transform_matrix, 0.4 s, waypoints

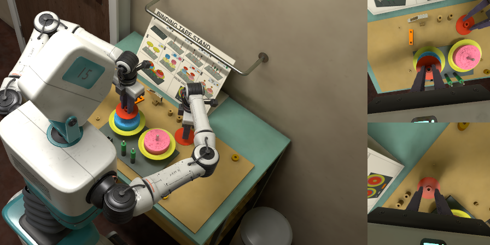R 559 -98 49, 0 0 -100, -82 -57 0, 39. L 418 97 155, 0 0 -100, 0 -100 0, 21. Base. Camera -330 -642 1574, 49 31 -82, 65 -75 11
right matrix: 0.574 -0.819 -0.001 0.559 -0.819 -0.574 -0.003 -0.098 0.002 0.003 -1.000 0.049; gripper: 0.039
left matrix: 1.000 -0.001 0.004 0.418 -0.001 -1.000 0.002 0.097 0.004 -0.002 -1.000 0.155; gripper: 0.021
base: 0.000 0.000 0.000

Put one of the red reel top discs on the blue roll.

right matrix: 0.574 -0.819 -0.001 0.558 -0.819 -0.574 -0.003 -0.098 0.002 0.003 -1.000 0.043
left matrix: 1.000 -0.001 0.004 0.418 -0.001 -1.000 0.001 0.096 0.004 -0.001 -1.000 0.142; gripper: 0.019
